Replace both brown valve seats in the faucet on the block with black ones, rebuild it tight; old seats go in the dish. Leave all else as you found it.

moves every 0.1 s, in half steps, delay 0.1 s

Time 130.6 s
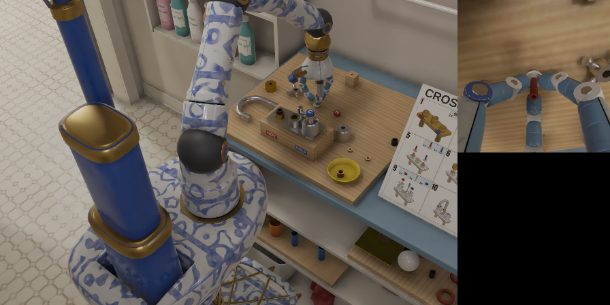C545 R539752551500600500495500600012t500488646i512507647m486508646e484643512

Rt500505500i495497500m504497500
Rt500505500i495497499m504498500
Rt500501499i497498498m502499499
Rt500504497i493496495m506496496
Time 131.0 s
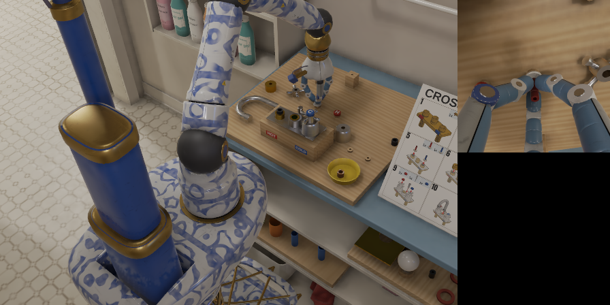C545 R539751551500600500495500600006t500491647i509505648m488507647e484642512

Rt500507495i489494493m510494493
R500498500t500509495i489494493m511494493
R497482497t500508496m510495494
R493466493
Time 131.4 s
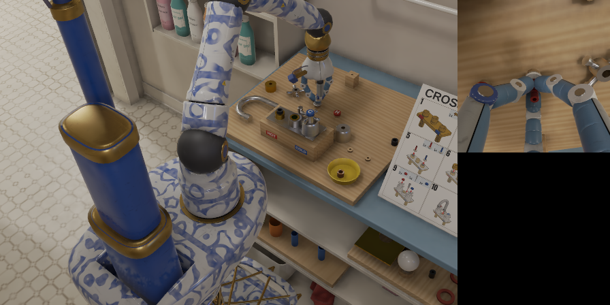C545 R538750551500600500495500600004t500491646i508505646m489506646e483642512

R477458481
R460452467499502501500
R447448452e454450447
R435446443
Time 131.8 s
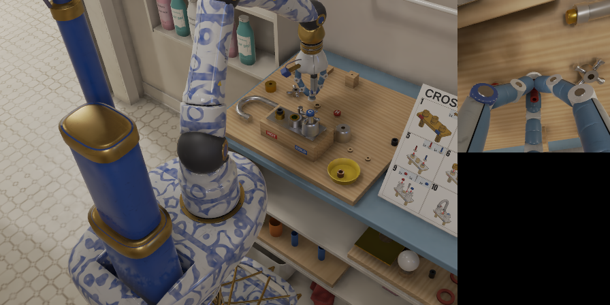C545 R531740544500600500496500600004t500492646i508505646m489506646e476633502

R428446439
R428448436499502501500
R435454443
R445462453
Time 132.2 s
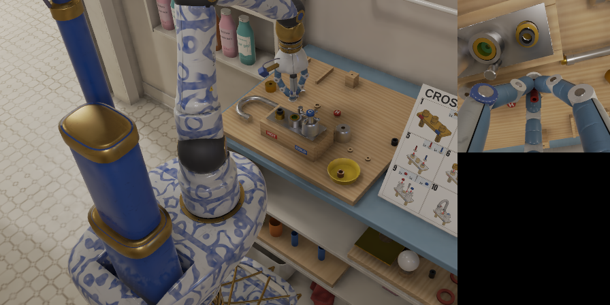C545 R515729531500600501497499600004t500492646i508505646m489506646e468622481

R461472465
R477482478
R490490490
hold
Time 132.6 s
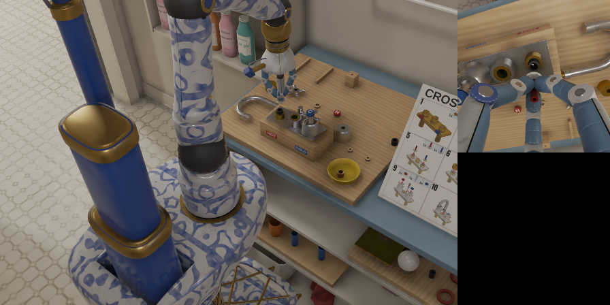C545 R510724525500600500497500600004t500492646i508505646m489506646e467619470

R497500500
hold
R500502500
R500508500
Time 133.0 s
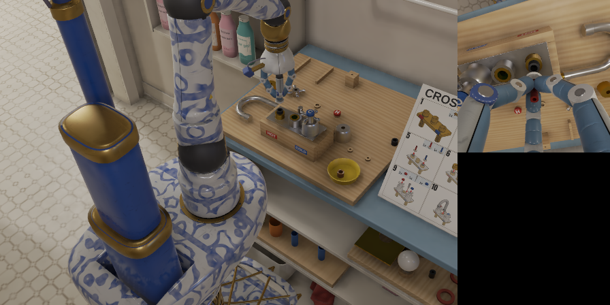C545 R509724525500600500497500600004t500492646i508505646m489506646e467619471

R497518500501500499500
R497526500
R499528499
R500524500
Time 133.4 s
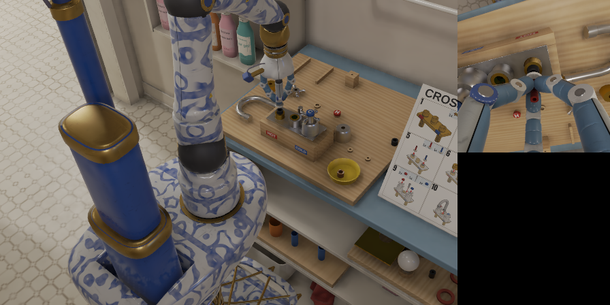C545 R509730525500600500497500600004t500492646i508505646m489506646e467620474

R500518500
R501510499
hold
hold
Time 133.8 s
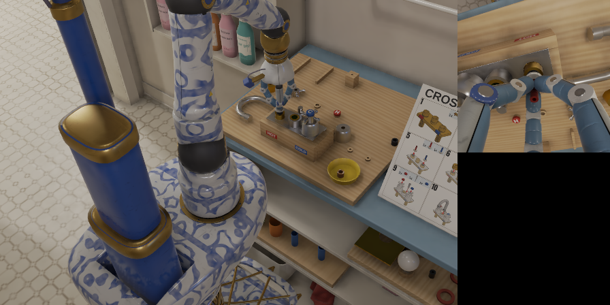C545 R509732525500600500497500600004t500492646i508505646m489506646e467620476

hold
hold
Rt500504498i495497497m505497497
Rt500499500i499500500m501500500
Ri501500500m499500500
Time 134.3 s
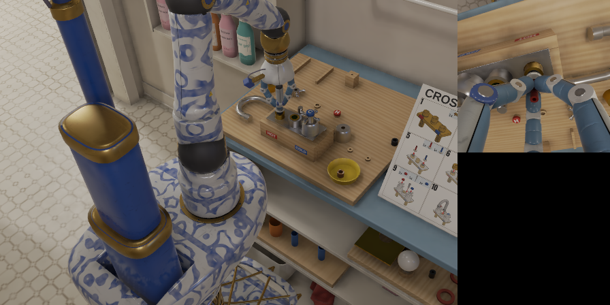C545 R509732525500600500497500600005t500491646i508505646m489506646e467620476

Rt500499500i501501500m499501500
Rt500498500i502501500m498501500
Rt500497500i502501500m498502500
Rt500490500i508505500m493505500
Rt500486500i513507500m488507500
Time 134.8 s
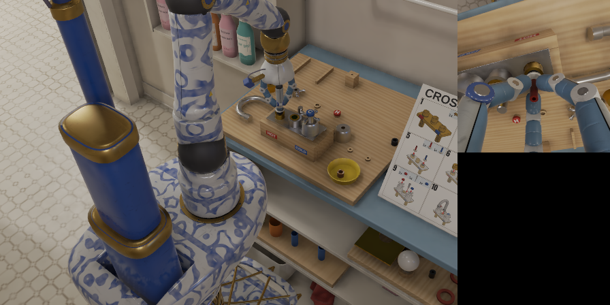C545 R509732525500600500497500600014t500485646i512507647m485508646e467620476

Rt500483500i516509500m484509500
Rt500483500i516509500m484509500
Rt500488500m490506500
Rm496502500
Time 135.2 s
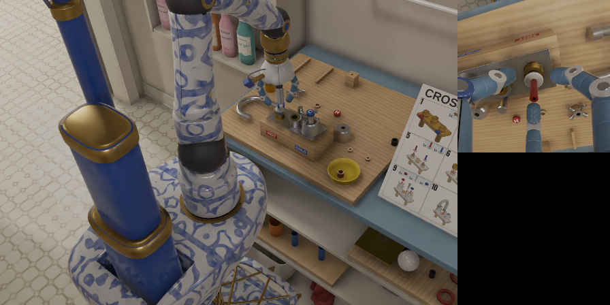C545 R509732525500600500497500600054t500465646i529517647m468518646e467620476

hold
hold
R500484500
R500458500
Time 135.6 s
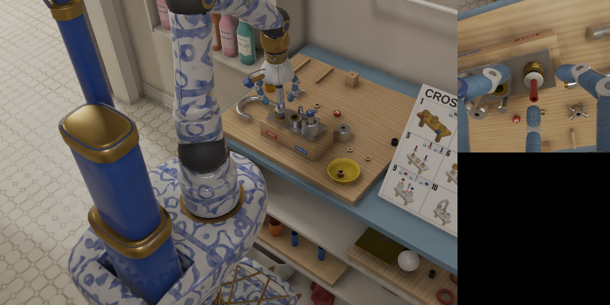C545 R509731525500600500497500600058t500463646i532518647m467518646e467620474

R499444504501496501500
R499444510500486500500
R498466534499466499500
R497502567499442499500
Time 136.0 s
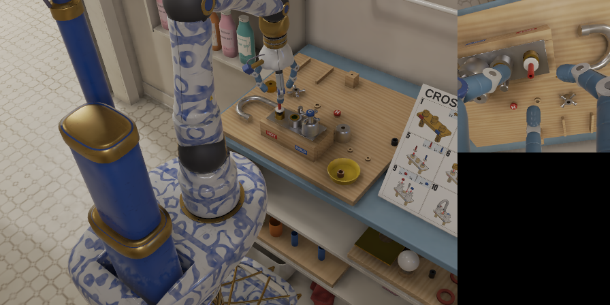C545 R509720529501600501484499599058t500463646i532518647m467518646e467619470

R495536595499428501500
R495556606499424501500e497536619
R494566608500426500500e502546616
R492572609501428499500e511554604
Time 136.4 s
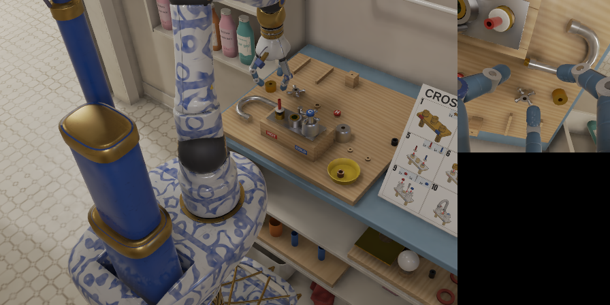C545 R507731551500600499434501575058t500463646i532518647m467518646e467627494

R494572605503434500500e517558594
R496568599503440500500
R496556585503450500500
R496540559503466500500
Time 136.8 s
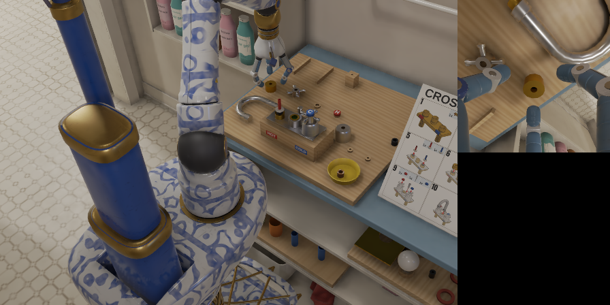C545 R506745572500600498408501538058t500463646i532518647m467518646e471640513

R498522534503482500500
R500508514
R500502503503498500500
hold
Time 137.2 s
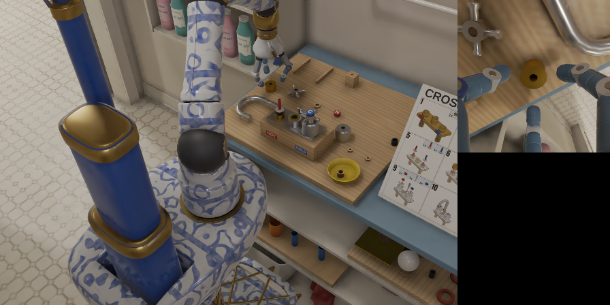C545 R506748577500600499405500530058t500463646i532518647m467518646e472643517

hold
R501510499t500505500i496498500m504498500
R501520499501500499500
R501524499t500505500i496498500
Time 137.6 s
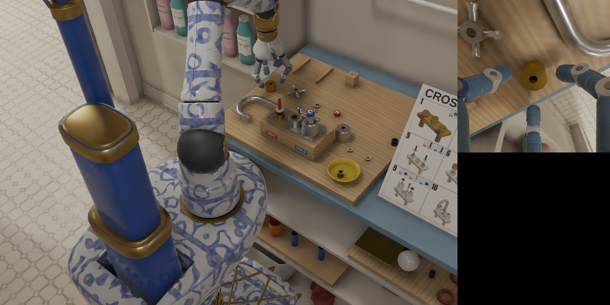C545 R506750576500600500405500530052t500466646i529517647m470517646e472644517

R499524499t500505500i496498500m504498500
R499516499t500505500i496498500
R500508500t500505500i496498500m503498500
Rt500504500i496497500m503498500
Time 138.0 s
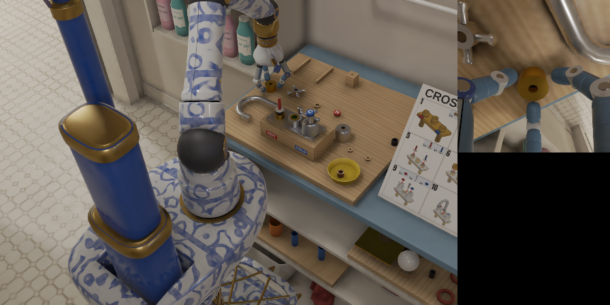C545 R506754576501600500405501530042t500472646i525515647m474515646e472645518

Rt500504500i496497500m503498500
Rt500504500i496497500m503498500
Rt500505500i496498500m503498500
Rt500499500i496498500m503498500
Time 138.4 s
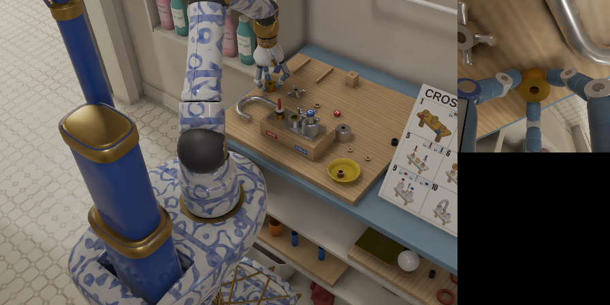C545 R506754576501600500405501530033t500477647i521512647m477513646e472645518

Rt500499500i500500499m504498501
Rt500508497i491495496m508496497
R501498499t500516494i482490491m517491492
R500482494i481490491m517491491
R501462487
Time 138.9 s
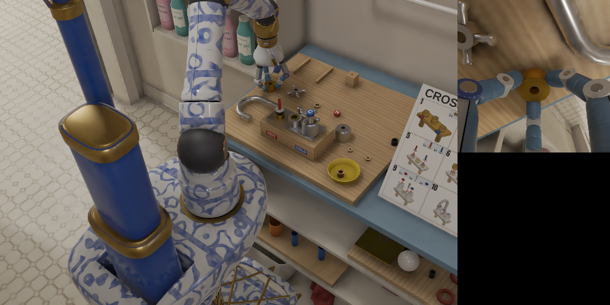C545 R506754576501600500405501530029t500479646i519511646m479512646e472644517

R502450472i483490491
R503440456t500514494i482490491m517490491
R504434435t500516493i479489489m519489489
R507430418t500518492i477488487m521487488
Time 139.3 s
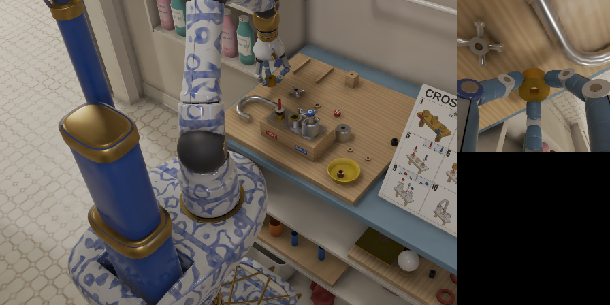C545 R507742568501600501405501530029t500479646i519511646m479512646e471634506

R507432409t500518491i476487486m522487487e487448415
R507438404e486454411
R505444399
R506450398
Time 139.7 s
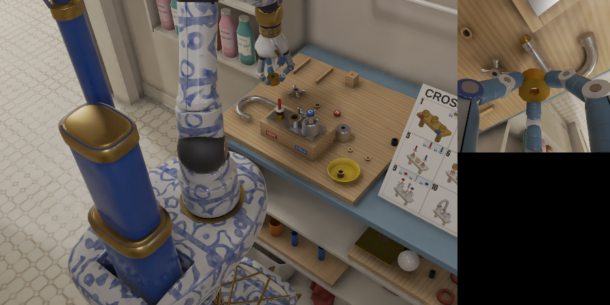C545 R508728548501600501405501530029t500479646i519511646m479512646e469623485

R507464407
R505478419
R504492441
R503500462
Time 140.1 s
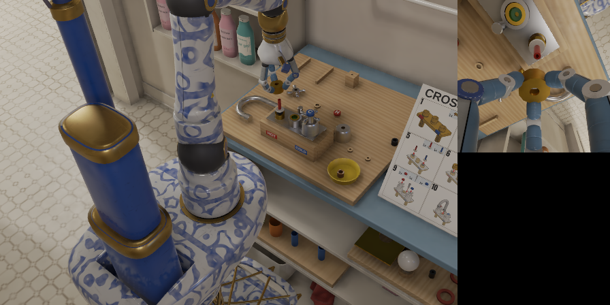C545 R509721529501600501405500530029t500479646i519511646m479512646e468619469

R501502482499500501500
hold
hold
hold
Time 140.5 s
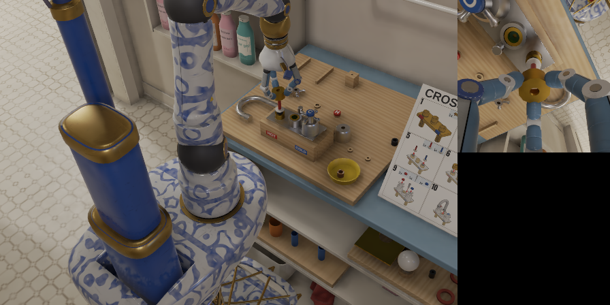C545 R509721525500600501405500530029t500479646i519511646m479512646e468619467

R501510499499500504500
R504520496500500508500
R504528499502500507500
R501530499i476488486
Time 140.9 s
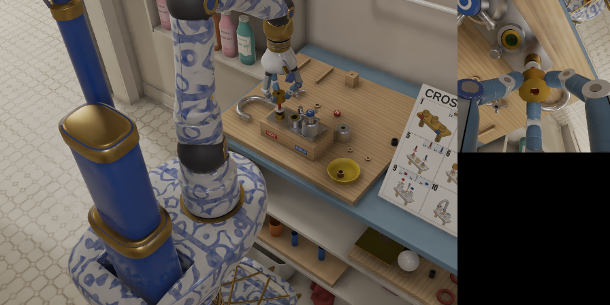C545 R510725525496600501405496530029t500479646i519511646m479512646e469620471

R500526500
R500518500
hold
hold
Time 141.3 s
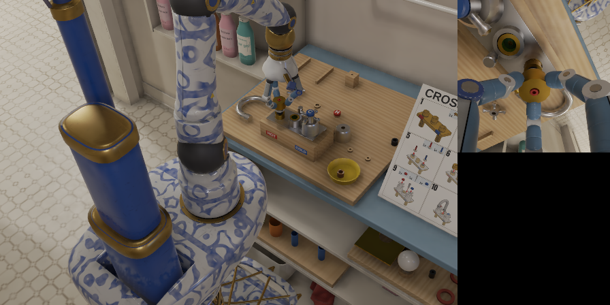C545 R510730525496600501405496530029t500479646i519512646m479512646e470620474

hold
R500514500
R500528500
R500528500
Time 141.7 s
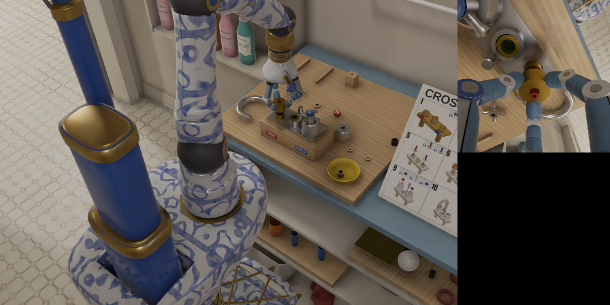C545 R510733525496600501405496530029t500479646i519512646m479512646e470621476

R501522499
hold
R500502500
hold
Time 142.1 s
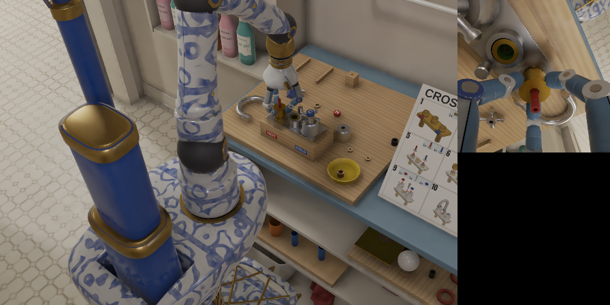C545 R510736525496600501405495530029t500479646i518512646m479512646e471621478

Rm523488487
R500500500499504499500
R499500501497520494500
R496500504497540492500
R497500503497570494500
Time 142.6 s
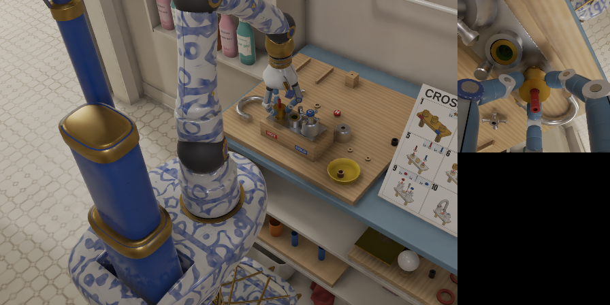C545 R510736525498600500408498540029t500479646i519511646m480513645e470621478

R500500503499594499500i475490486m522487488
R500500503500604500500
R500500503501606499500e489502509
R500500503499606499500
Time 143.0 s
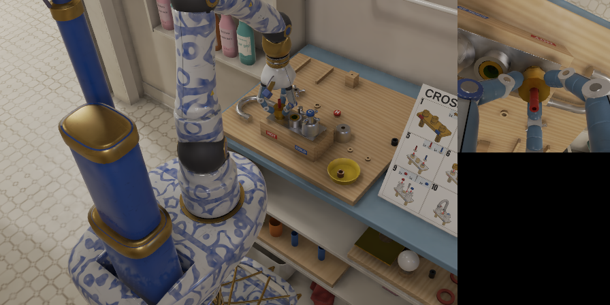C545 R509736525499600500457500590029t500479646i519510646m480513645e468621479

R501500501499606499500t500519491i474491487m521487489
R501500501501606499500
R501500501501608499500
R504500501500608500500
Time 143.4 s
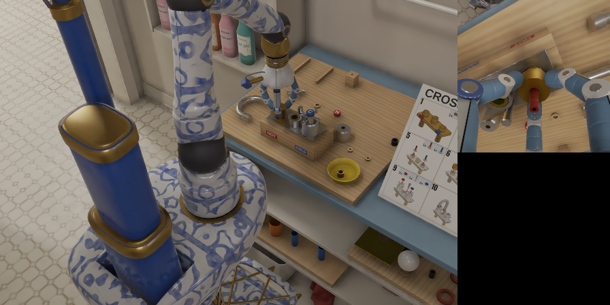C545 R509736525500600500535500594029t500479646i519511646m480513645e466621480

R504500501500606500500
R503500500500606500500e486504514
R503500500500606500500
R503500500500606500500
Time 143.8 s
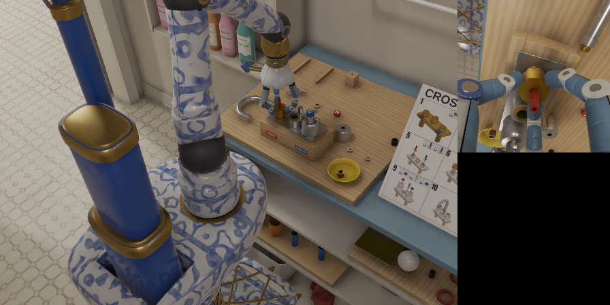C545 R509736526500600500592500539029t500479646i519511646m479512646e464622482

R503500497500606500500
R503500497499606499500
R501500499500606500500e476508522
R501500499500608500500
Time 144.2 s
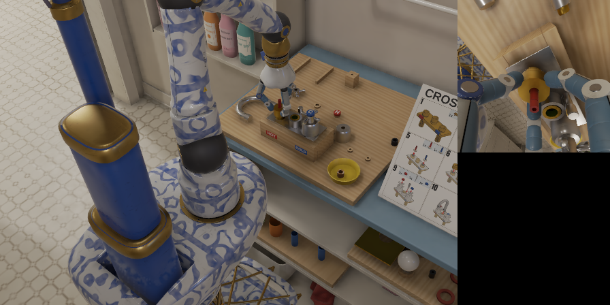C545 R509736526500600499592499460029t500479646i519511646m479512646e460623486

R500500497500608500500
R500500497500606500500i474491486m521486488
R499500499500606500500
R499500499500608500500
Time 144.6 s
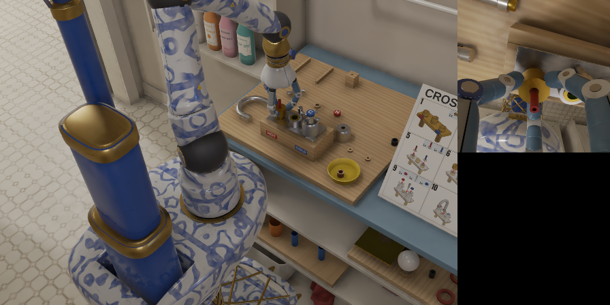C545 R510736526500600499534499406029t500479646i518511646m479512646e453626491

R499498499501606499500e456526540
R497498500501606499500
R497500500500598500500
R497498500500560500500
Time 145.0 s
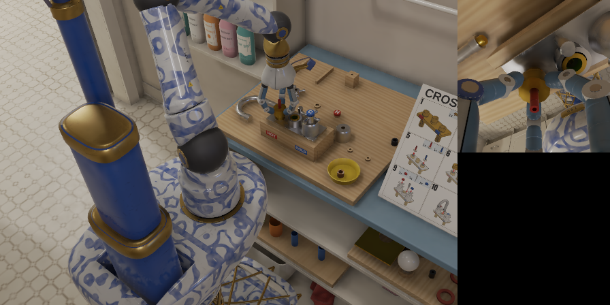C545 R510736526500600499455499411029t500479646i518511646m479512646e444632500

R499498501500522500500
hold
hold
Rt500514493i481492490m516490492
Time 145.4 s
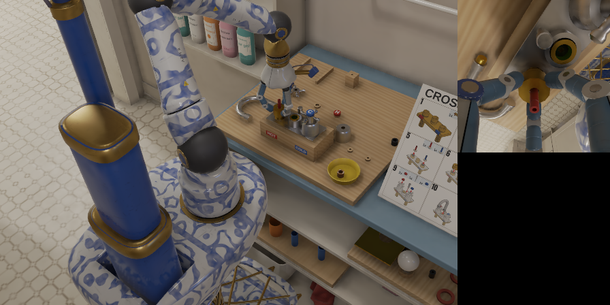C545 R509736526500600499439499420032t500477647i520512646m478513646e443633502

Rt500505498i493498497m506496498
Rt500499500i500501500m499500500
Rt500499500i501501500m499500500
Rt500499500i501501500m498501500
Rt500498500i501501500m498501500
Rt500497500i502501500m497502500
Rm499501500
Rm501499500
Rt500498500i501501500m501499500
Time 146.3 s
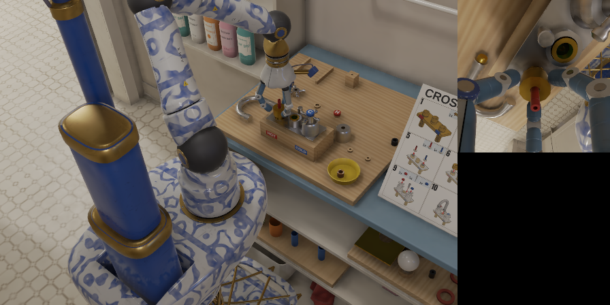C545 R509736526500600499440499420038t500474647i523514646m476514646e443633502

R500500500500492500500t500498500i502501500m500500501
R499496499500452500500t500498500
R499490499501412501500
R501492499501394501500m499500500
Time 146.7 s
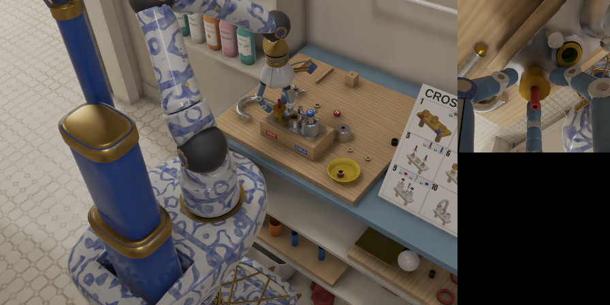C545 R509735526499600499471499404041t500472647i525515646m476514647e447629497

R503498500500390500500
R500500500500392500500
R500498500500392500500
R500498500500390500500
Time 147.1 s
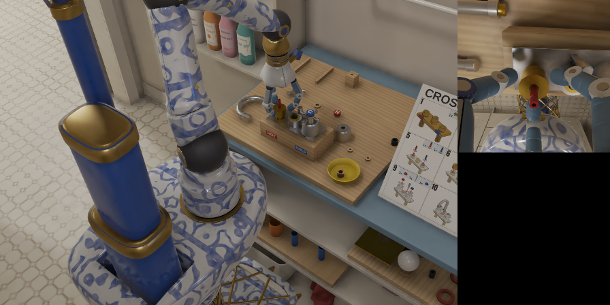C545 R509735526500600499552500415042t500471647i525515646m475514647e456624488

R500500500500390500500
R500500500500392500500
R500500500499392501500
R500500500499392501500
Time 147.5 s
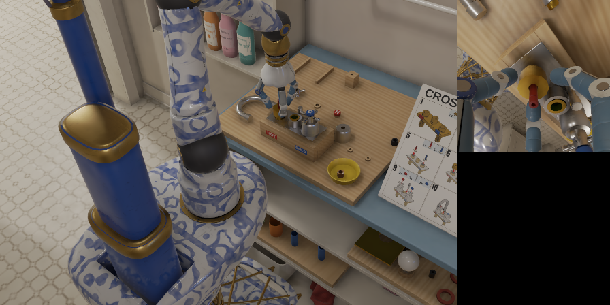C545 R509735526500600499598500482042t500471647i525515646m475514647e462622483

R500500500500392500500
R501498499500392500500
R500498500499390501500e507500493
R500500500499390501500
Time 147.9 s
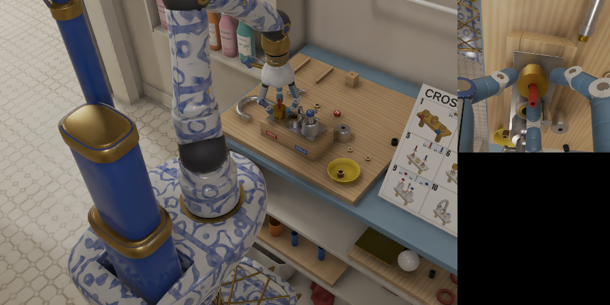C545 R509735526500600499579500562042t500471647i525515646m475514647e465621480

R500500500501392501500
R500500500501392501500
R500500500500390500500
R500500500497390500500
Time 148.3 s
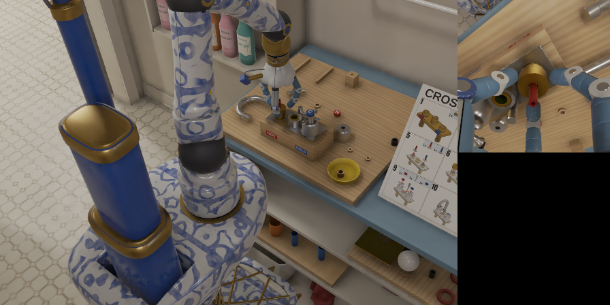C545 R509735526500600500507500600042t500471647i525515646m475514647e467621478

R500500500499390501500
R500500500500390500500
R500500500500390500500
R499502499500390500500
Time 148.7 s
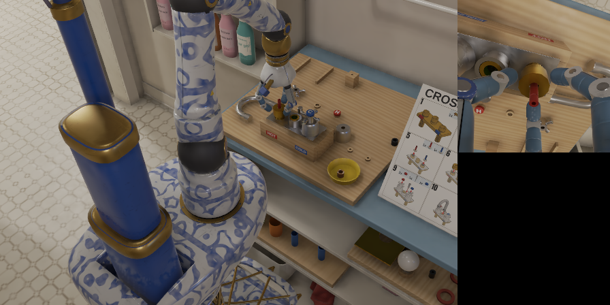C545 R509735526500600499430500571042t500471647i525515646m475514647e469621478

R500506500500398500500e500500506
R500504500500438500500
R500502500500478500500
hold
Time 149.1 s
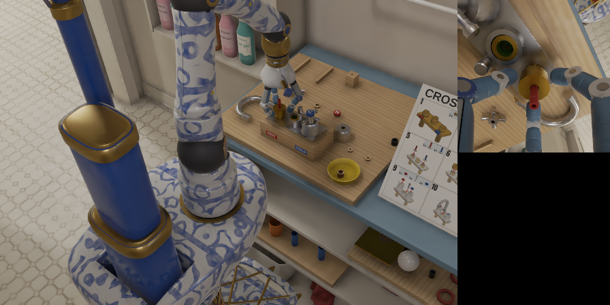C545 R509736526500600499404500529042t500471647i525515646m475514647e469621478

hold
Rt500503500i498498500m503499500
Rt500505500i496497500m505498500
Rt500505500m505497500
Rt500505500i496498500m505497500
